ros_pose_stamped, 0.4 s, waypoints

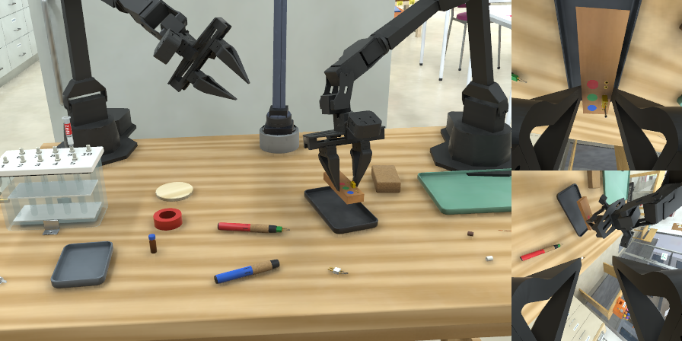R 348 -42 253, 21 76 -61, -4 63 78, 37. L 351 161 68, 22 10 -97, -41 91 0, 33. Camera 1312 124 530, -90 -13 -41, -13 99 -3
right_pose: {position: {x: 0.3479, y: -0.0418, z: 0.2533}, orientation: {x: 0.026, y: 0.897, z: 0.429, w: 0.102}}
right_gripper: {position: 0.0371}
left_pose: {position: {x: 0.3514, y: 0.1605, z: 0.0683}, orientation: {x: -0.205, y: 0.971, z: 0.026, w: 0.119}}
left_gripper: {position: 0.0329}

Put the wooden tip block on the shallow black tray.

right_pose: {position: {x: 0.3479, y: -0.0418, z: 0.2534}, orientation: {x: 0.027, y: 0.897, z: 0.429, w: 0.102}}
left_pose: {position: {x: 0.3525, y: 0.1614, z: 0.0583}, orientation: {x: -0.196, y: 0.972, z: 0.032, w: 0.123}}
left_gripper: {position: 0.0229}
